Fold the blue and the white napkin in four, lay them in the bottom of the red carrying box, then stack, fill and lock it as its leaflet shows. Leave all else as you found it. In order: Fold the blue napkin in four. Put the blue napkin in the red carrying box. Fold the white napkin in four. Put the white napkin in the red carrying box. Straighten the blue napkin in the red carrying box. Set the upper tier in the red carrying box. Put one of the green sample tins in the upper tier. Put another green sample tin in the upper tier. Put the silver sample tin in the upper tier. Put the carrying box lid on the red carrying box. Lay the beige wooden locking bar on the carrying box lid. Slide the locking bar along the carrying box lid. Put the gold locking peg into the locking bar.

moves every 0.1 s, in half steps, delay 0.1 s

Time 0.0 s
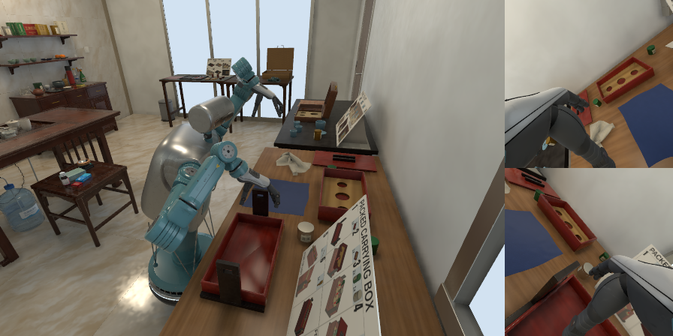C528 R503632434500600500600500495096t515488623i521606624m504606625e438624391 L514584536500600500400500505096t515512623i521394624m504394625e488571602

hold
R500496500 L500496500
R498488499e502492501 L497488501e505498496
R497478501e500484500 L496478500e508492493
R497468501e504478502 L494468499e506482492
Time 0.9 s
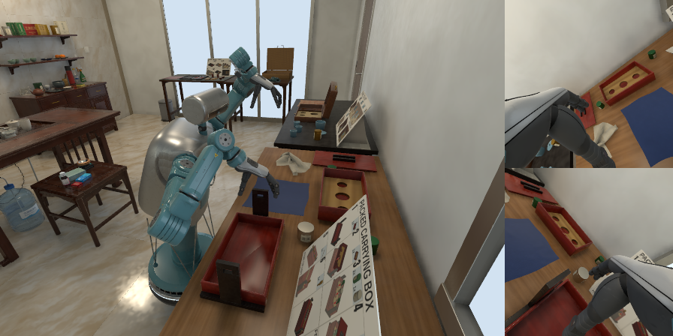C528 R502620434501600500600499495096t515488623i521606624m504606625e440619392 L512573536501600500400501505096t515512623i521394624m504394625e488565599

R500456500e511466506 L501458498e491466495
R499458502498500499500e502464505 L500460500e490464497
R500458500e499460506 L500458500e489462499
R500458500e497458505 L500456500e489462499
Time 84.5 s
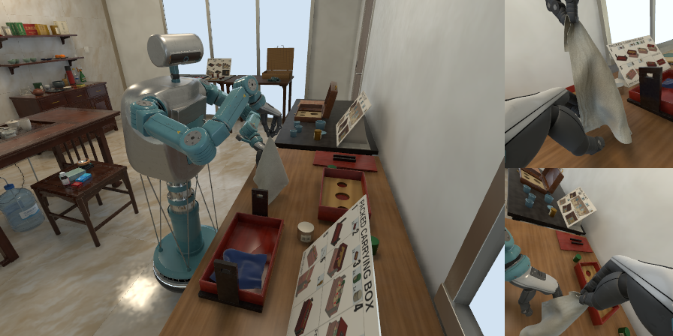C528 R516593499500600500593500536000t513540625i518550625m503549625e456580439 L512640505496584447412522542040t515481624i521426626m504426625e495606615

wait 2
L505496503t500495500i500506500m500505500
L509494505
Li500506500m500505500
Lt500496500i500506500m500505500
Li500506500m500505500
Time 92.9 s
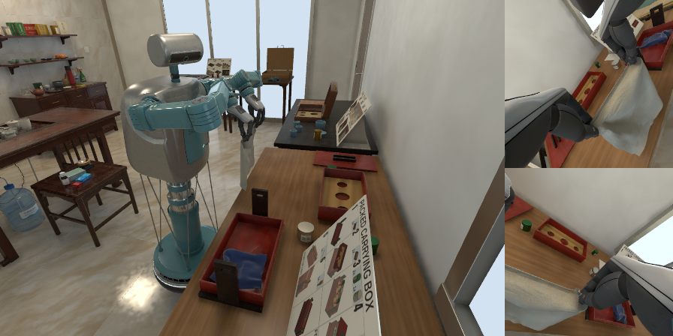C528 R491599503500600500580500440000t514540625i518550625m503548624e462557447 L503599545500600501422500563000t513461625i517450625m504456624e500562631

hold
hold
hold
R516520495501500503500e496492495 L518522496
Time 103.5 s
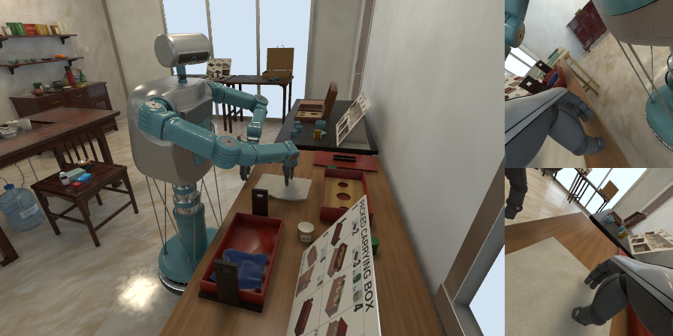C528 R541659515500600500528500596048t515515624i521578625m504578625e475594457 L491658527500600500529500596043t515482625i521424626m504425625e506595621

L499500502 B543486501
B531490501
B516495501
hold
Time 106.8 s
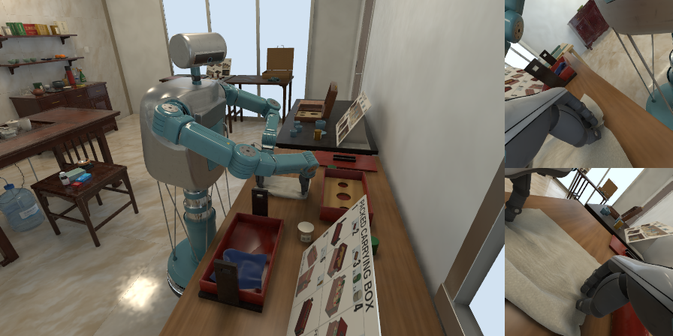C528 R555663501500600500528500596011t515530625i521556626m504557625e491597445 L506663516500600500528500596007t515467625i521447626m504443626e522598608

R500508500t500507499i500494499m500495500 Lt500492499i500505499m500506500
Rt500507499i500494498m500495500 Lt500492499m500506500
Rt500507500m500495500 Lt500498499m500506499
Rt500501500m500495500 Lt500495498m500502499
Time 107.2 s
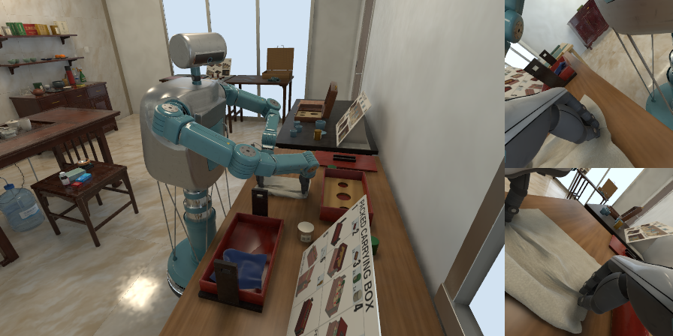C528 R555663501500600500528500596000t515536625i521550625m504551626e491597445 L506663516500600500528500596000t515463625i521452625m504449626e522598608

Rt501507498i500496499m500498499 Lt501486496i499506498m500503498
R498510499t501516494i499490496m500495497 Lt502479493i498510495m500505497
Rt502523491i498485494m501493496 Lt503476491i498512494m501507496
R498508499t503523491 Lm501506497
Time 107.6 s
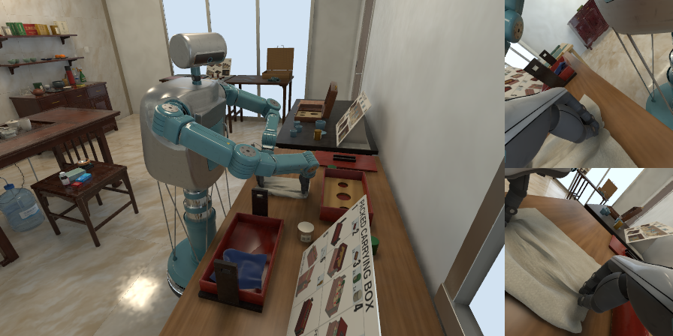C528 R555663501500600500528500596000t515536625i522549625m504550626e491597445 L506664516500600500528500596000t513459624i520453624m504451625e522598608

hold
Rt503522492 Lt504482493i497511495
Ri495489495
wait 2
R498496499 L499492502i497512495
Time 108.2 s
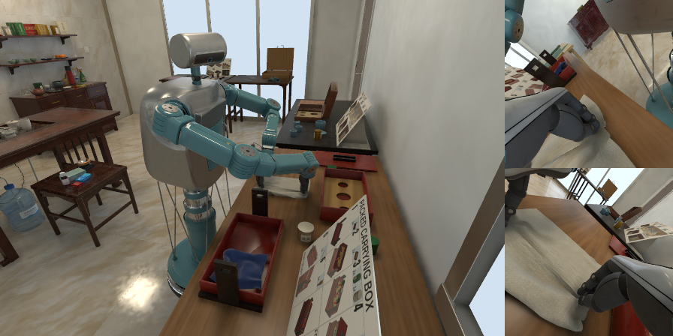C528 R555663502500600500528500596000t514538625i524546624m505550626e491597445 L507664516500600500528500596000t513456624i523454624m504452624e522598608

R498480499 L499476502
R500466500 L500464500
R500462500 L498462499t506480492m500506497
R500474500 L500474500
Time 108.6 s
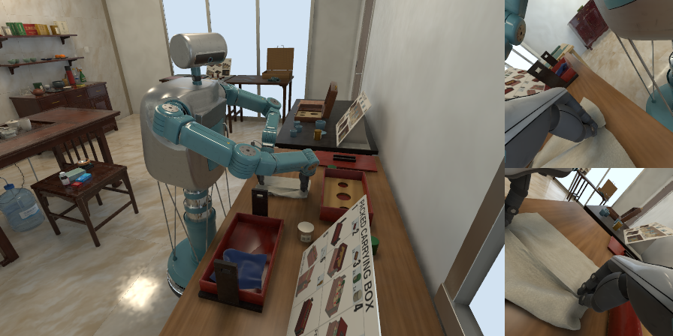C528 R555660501500600500528500596000t514538625i524546624m505550626e491596443 L506660516500600500528500596000t511459624i517453624m504451625e523596608

R500490500
R500498500 Lt505490497i503502499m501501499
hold
Li502504498
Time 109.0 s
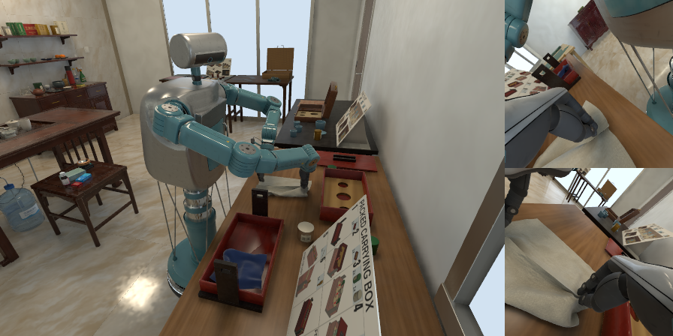C528 R555656501500600500528500596000t514538625i524546624m505550626e491594442 L506656516500600500528500596000t511458624i518453625m504451625e524595609

Lt504488496i500507497m500503498
Lt502495498i500503499m500501499
Lt502499499i500501500m499500500
Li500501500
hold
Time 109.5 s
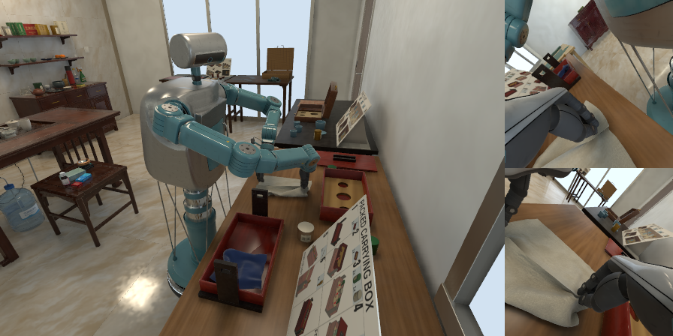C528 R555656501500600500528500596000t514538625i524546624m505550626e491594442 L506656516500600500528500596000t513458624i521450626m504450625e524595609

Li500501499
hold
Lm501501500
L501500498501498498500t501499499i500499500m501500500
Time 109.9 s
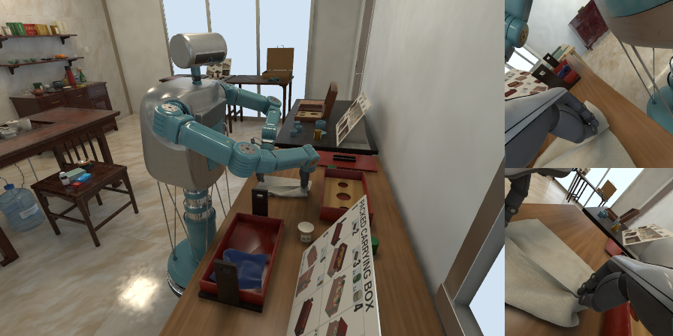C528 R555656501500600500528500596000t514538625i524546624m505550626e491594442 L506656516500600500528500596000t513458623i522450625m503450625e523595609

L499500497t501507501i501492502m500492501
L498500495t501518501i502481502m500481501
L500500496t501523501i500477500m500478501
L501500494m500485499
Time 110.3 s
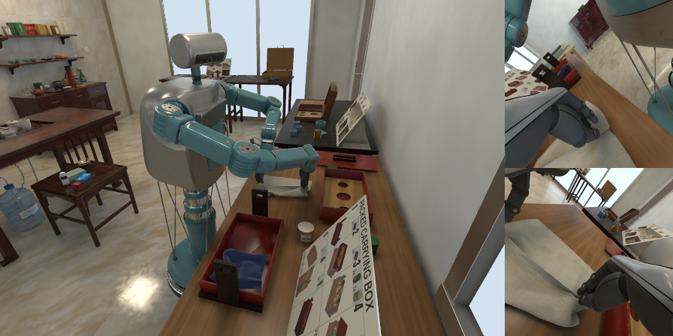C528 R555656501500600500528500596000t514538625i524546624m505550626e491594442 L506656515500600500527500596017t514469624i523437627m504437626e524595608

Lm500492499
L500500496
L500500496t500501500
L501500494i499501500
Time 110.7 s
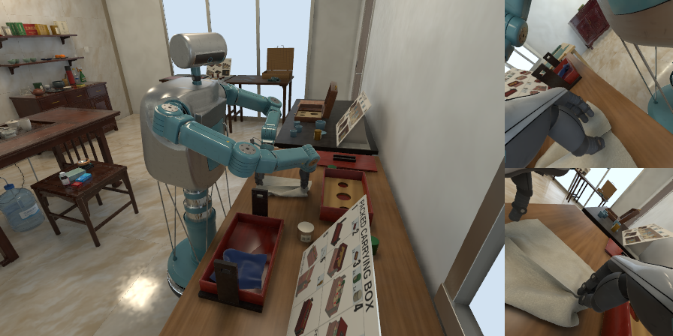C528 R555656501500600500528500596000t514538625i524546624m505550626e491594442 L506656514500600500527500596042t515482624i522424626m504426625e524595607

L499500493t500499500
hold
L500500496
L500506496
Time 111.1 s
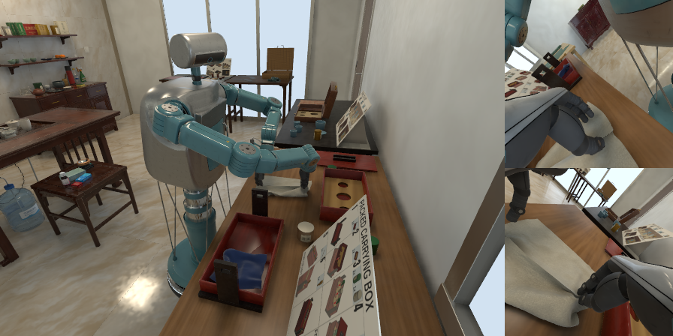C528 R555656501500600500528500596000t514538625i524546624m505550626e491594442 L506656513500600500527500596041t515481624i521425626m504425625e524595606

L499520497
L500532500
L500532500
L500526500
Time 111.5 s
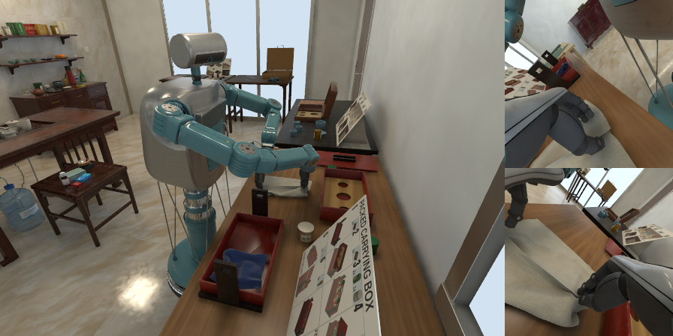C528 R555656501500600500528500596000t514538625i524546624m505550626e491594442 L506661513500600500527500596041t515481624i521426626m504425625e524597605

L500520500
L500514500
L500508500
L501508503i500498500
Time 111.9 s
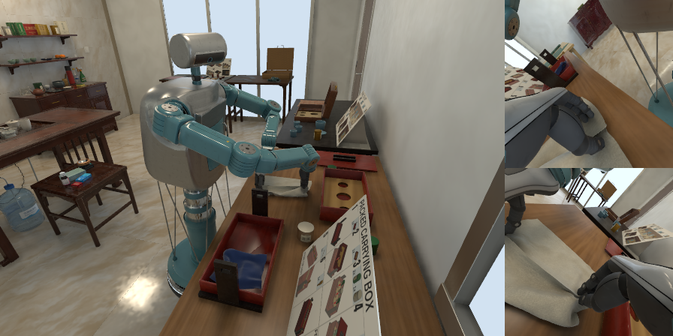C528 R555656501500600500528500596000t514538625i524546624m505550626e491594442 L506664512500600500527500596040t515481624i521427625m504425625e523599604

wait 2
Lt500499500i500499500m500501500
Lt500495500i500504500m500505500
R500500500
L501506503m500505500
Lt500496500i500504500m500505500
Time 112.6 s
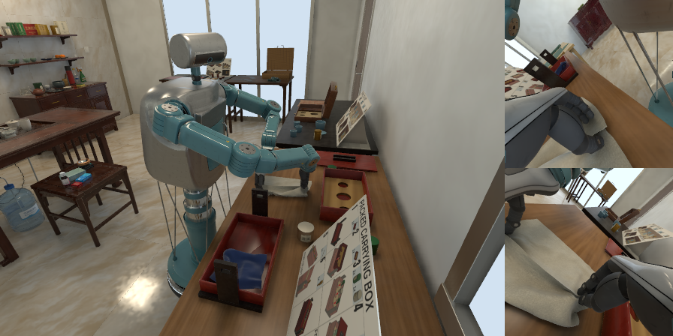C528 R555656501500600500528500596000t514538625i524546624m505550626e491594442 L506664512500600500527500596035t515478624i521428625m504429625e523599605

Lt500496500i500504500m500505500
R500500500 Lt500495500i500504500m500505500
Lt500495500i500504500m500505500
Lt501495500i500504500m500505500
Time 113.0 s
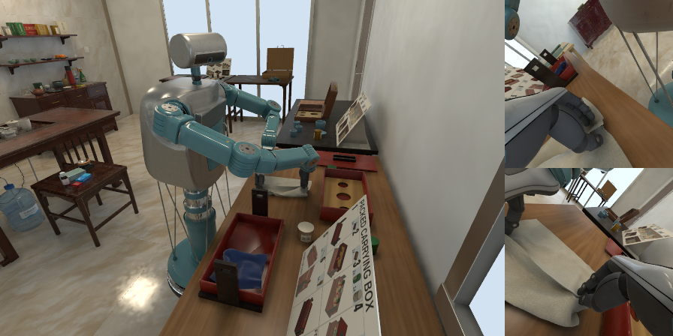C528 R555656501500600500528500596000t514538625i524546624m505550626e491594442 L506664513500600500527500596027t515476625i521432625m504435625e523599605

Lt500494500i500504500m500505500
L500506500t500494499i500504500m500505500
Lt500493499i500504500m500505500
L500504500t501493499i500504500m500505500
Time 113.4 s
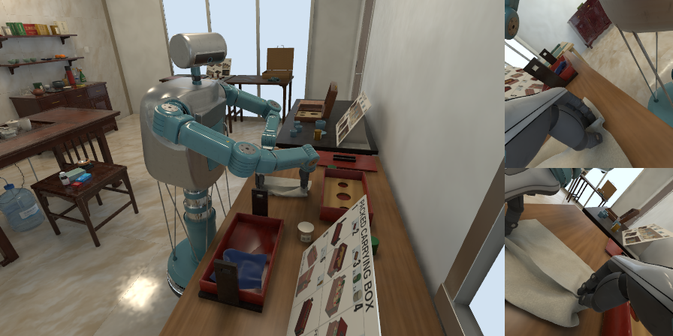C528 R555656501500600500528500596000t514538625i524546624m505550626e491594442 L506664513501600500527499596018t515472625i521437625m504441625e523599604

L501504503i500504500m500505500
L501506503t500497500i500504500m500505500
Lt500497500i500504500m500505500
Lt500496500i500504500m500505500
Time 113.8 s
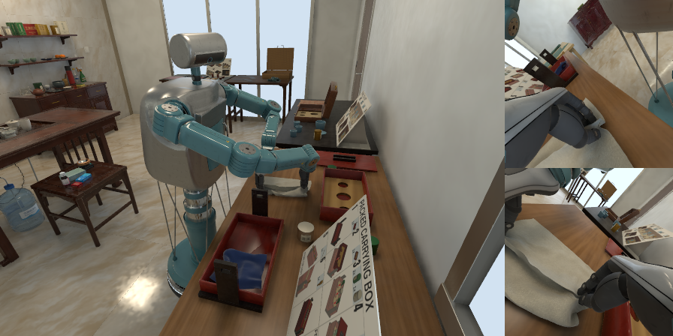C528 R555656501500600500528500596000t514538625i524546624m505550626e491594442 L506664512500600500527500596006t515466624i521442625m504447625e523599604

L503508504t500496500i500504500m500505500
Lt500496500i500504500
Lt500495500i500505500
Lt500499500i500505500m500501500
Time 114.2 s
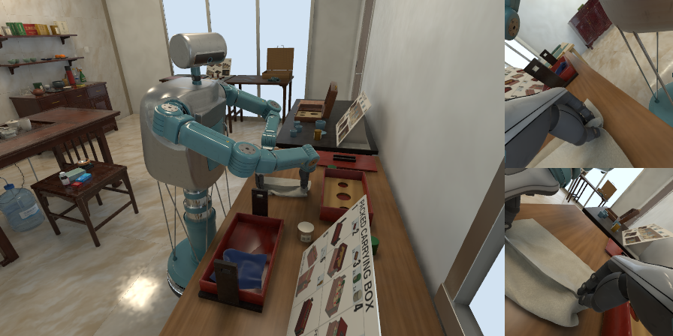C528 R555656501500600500528500596000t514538625i524546624m505550626e491594442 L506664512500600500527500596000t515464625i521446625m504452626e523599604

L503506504i500506499
Lt500494499i500503499m501502499
Lt501486496i499507497m501504498
Lt502479492i499511495m501507496
